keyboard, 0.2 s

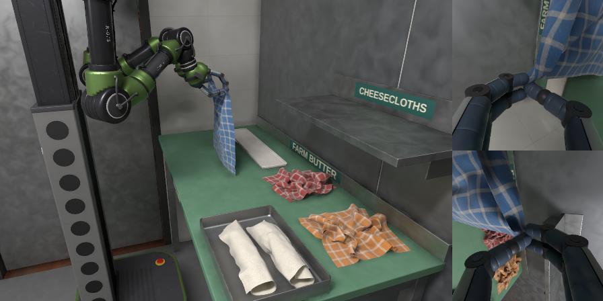R -11 231 1139, 82 52 26, 49 -86 16, 0, tips 0 -4 141, 12 5 144, -12 6 144. L -82 231 1359, 81 52 27, -49 85 -16, 0, tips 0 5 141, 12 -7 144, -12 -8 144. Base. Camera 1393, 0 39 92, 100 1 0

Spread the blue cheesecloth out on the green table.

R> w2 L> w2 B 0 49 -0.1
